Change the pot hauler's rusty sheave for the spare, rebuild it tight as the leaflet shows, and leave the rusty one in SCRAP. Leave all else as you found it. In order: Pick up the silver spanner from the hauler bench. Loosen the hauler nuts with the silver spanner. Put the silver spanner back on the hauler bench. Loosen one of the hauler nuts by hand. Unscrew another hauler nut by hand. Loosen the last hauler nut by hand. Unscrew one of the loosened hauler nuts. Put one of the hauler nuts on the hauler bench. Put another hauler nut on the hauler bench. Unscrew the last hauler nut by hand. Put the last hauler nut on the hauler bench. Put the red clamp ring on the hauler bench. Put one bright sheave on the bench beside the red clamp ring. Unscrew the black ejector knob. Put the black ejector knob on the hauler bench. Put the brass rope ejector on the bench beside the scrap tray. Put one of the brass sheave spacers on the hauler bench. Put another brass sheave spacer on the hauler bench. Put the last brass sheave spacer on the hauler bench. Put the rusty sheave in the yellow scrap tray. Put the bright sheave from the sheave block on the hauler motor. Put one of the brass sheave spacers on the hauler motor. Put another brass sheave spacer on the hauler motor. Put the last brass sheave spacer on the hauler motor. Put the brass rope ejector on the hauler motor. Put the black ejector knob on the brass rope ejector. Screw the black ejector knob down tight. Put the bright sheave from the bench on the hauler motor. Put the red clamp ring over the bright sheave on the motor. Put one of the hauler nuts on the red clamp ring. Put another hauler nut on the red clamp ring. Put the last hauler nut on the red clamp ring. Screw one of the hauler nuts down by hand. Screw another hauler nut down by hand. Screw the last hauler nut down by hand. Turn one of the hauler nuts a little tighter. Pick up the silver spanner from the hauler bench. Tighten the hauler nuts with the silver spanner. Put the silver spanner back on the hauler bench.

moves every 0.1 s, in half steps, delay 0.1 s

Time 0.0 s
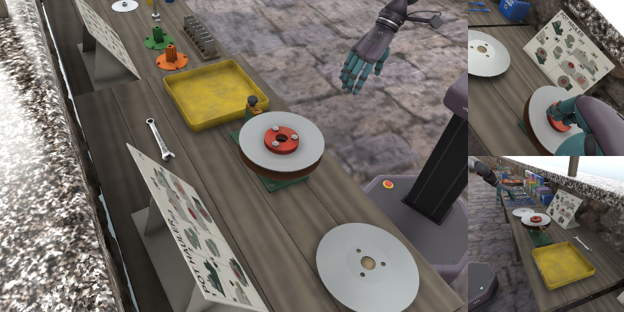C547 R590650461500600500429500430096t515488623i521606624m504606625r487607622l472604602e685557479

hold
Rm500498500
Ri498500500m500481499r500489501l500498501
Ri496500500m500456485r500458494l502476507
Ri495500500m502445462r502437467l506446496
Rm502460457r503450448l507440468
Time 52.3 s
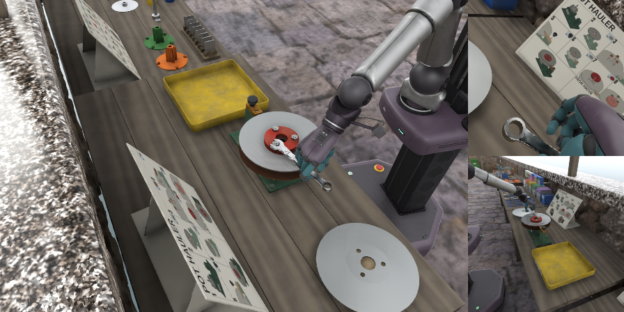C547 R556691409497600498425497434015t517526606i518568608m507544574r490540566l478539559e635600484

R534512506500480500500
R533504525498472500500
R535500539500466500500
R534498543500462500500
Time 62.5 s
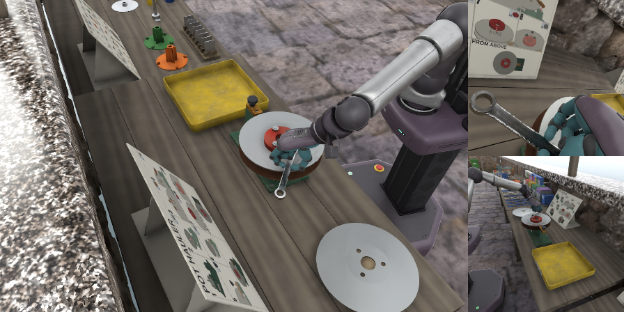C547 R538689416496600497404497528005t517532607i518559609m507544566r490542559l478540553e635610462

hold
hold
hold
hold
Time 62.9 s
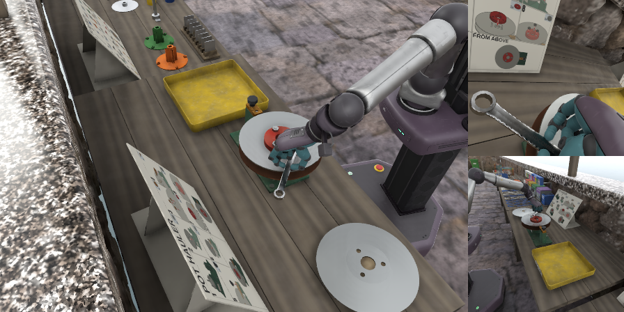C547 R538689416503600496404504529005t517532607i518559609m507544566r490542559l478540553e633611463

Rt500504497
R501498506
R500500512502500500500
R501502516
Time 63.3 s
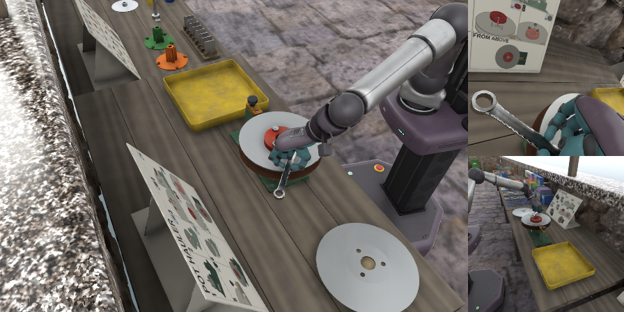C547 R538689416503600496404504529005t518532607i518559609m507544566r490542559l478540553e633611463

R501500518
R503500518500502500500
R503498518
R503498518500504500500
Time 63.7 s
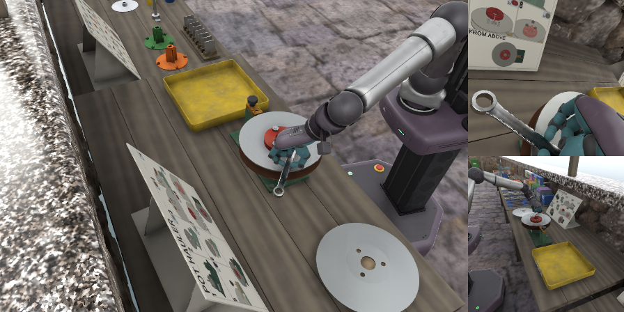C547 R538690418503600497405504529005t518532607i518559609m507544566r490542559l478540553e633610464

R503498518
R503498520500504500500
R503498520
R503496518
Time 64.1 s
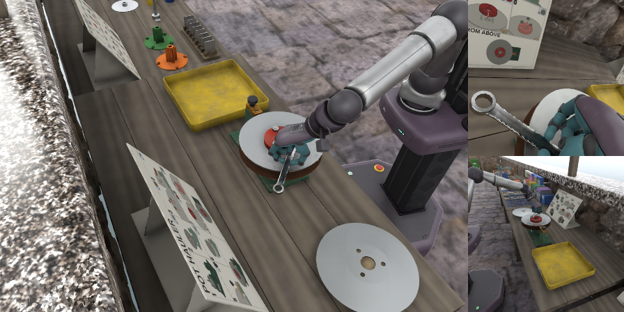C547 R538690421503600497405504531005t517532607i518559609m507544566r490542559l478540553e634609465

R502496514
hold
hold
R503498504
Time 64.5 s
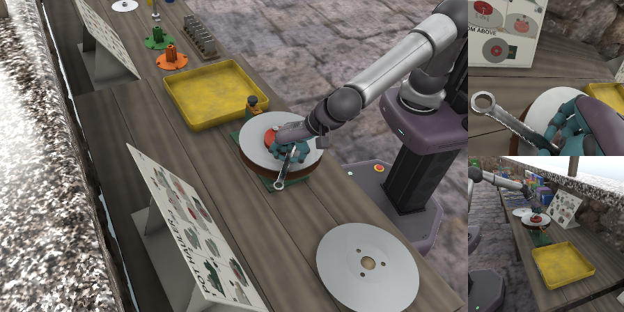C547 R538690423503600497405504532005t517532607i518559609m507544566r490542559l478540553e634609466

R503498504
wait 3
Rt500502498i501496498
Rt500501499i500499499
Rt500499500i500501500
Rt500496501i500503500
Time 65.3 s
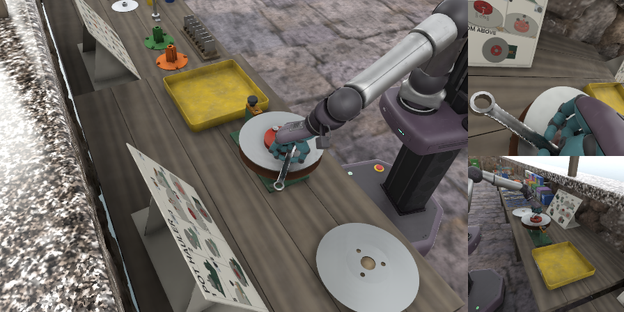C547 R539690423503600497405504532005t518532607i518560609m507544566r490542559l478540553e634609466

Rt499494501i499507500
Rt499495499i499508499m500499504r500498503l500500502
Ri499505499m500500506r500498504l500500503
Rt500500499m500500506l500500503
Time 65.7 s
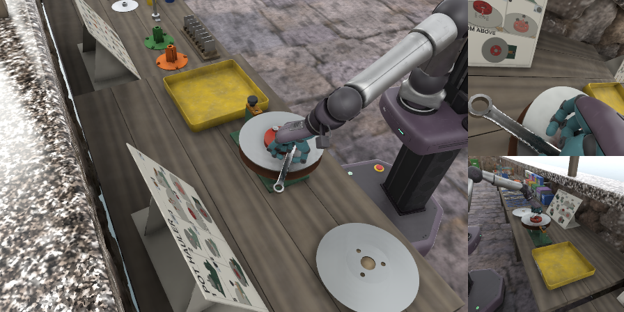C547 R539689423503600497405504532014t517526607i517567608m507543568r490541560l478540554e634609466

R500500500500500502500m500500504r500499503l500500503
R499502496503500508500r500500502
R496502487506500513500r500500502
R490502465508500513500m499500501r500500502l501500501
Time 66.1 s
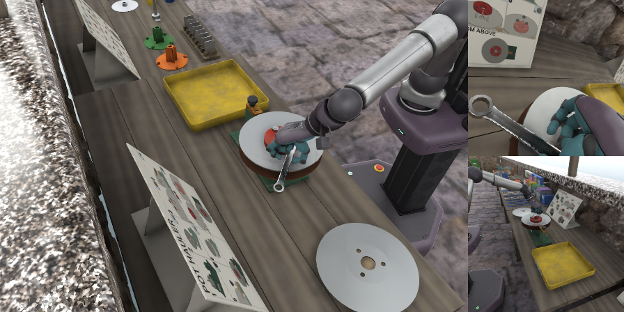C547 R538690422502600498405502532014t517526607i517568608m507543573r490540564l478540558e634609465

R483500446
R476500429m500500501
R475502425500500502500l500499501
R481510438500498502500
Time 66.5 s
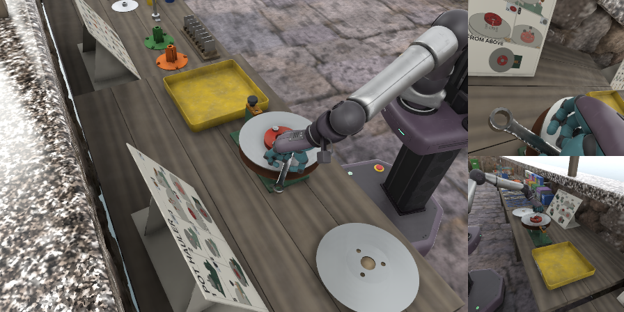C547 R535690414497600501405497532014t517526607i517568608m506543574r490540566l479540559e633613460

R494516454498494502500
R513516471498486500500
R529508481498478500500
R543502489500470500500
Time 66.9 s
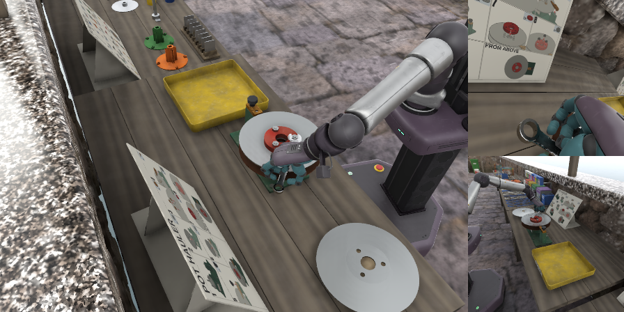C547 R535693406497600501404497526014t517526607i517568608m506543574r490540566l479539559e631617455

R549498492500464500500
R554498495500460500500i500499500
R560500496500460500500i501495499
R564500497500460500500i501491498
